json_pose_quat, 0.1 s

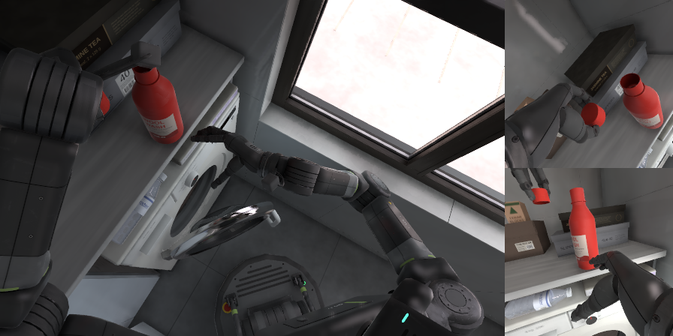R 473 160 1071, 8 80 -59, 93 15 33, 96, tips 15 -12 123, 21 106 124, 4 106 125, -12 107 121, -28 105 102. L 535 328 1281, 13 5 -99, -93 -35 -14, 38, tips 15 -19 124, 24 -73 125, 6 -71 125, -10 -43 56, -22 -42 51. Camera 220 185 1699, 31 -19 -93, -27 -96 10
{"right": {"position": [0.473, 0.160, 1.071], "rotation": [0.228, -0.521, -0.724, -0.389], "gripper": 0.096, "thumb": [0.015, -0.012, 0.123], "index": [0.021, 0.106, 0.124], "middle": [0.004, 0.106, 0.125], "ring": [-0.012, 0.107, 0.121], "little": [-0.028, 0.105, 0.102]}, "left": {"position": [0.535, 0.328, 1.281], "rotation": [0.056, -0.820, 0.568, -0.041], "gripper": 0.038, "thumb": [0.015, -0.019, 0.124], "index": [0.024, -0.073, 0.125], "middle": [0.006, -0.071, 0.125], "ring": [-0.010, -0.043, 0.056], "little": [-0.022, -0.042, 0.051]}}

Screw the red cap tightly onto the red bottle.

{"right": {"position": [0.511, 0.145, 1.111], "rotation": [0.287, -0.570, -0.640, -0.428], "middle": [0.004, 0.107, 0.125]}, "left": {"position": [0.550, 0.302, 1.321], "rotation": [0.060, -0.853, 0.517, -0.033], "gripper": 0.023, "thumb": [0.017, -0.044, 0.118], "index": [0.022, -0.059, 0.122], "middle": [0.007, -0.060, 0.122], "little": [-0.021, -0.041, 0.052]}}
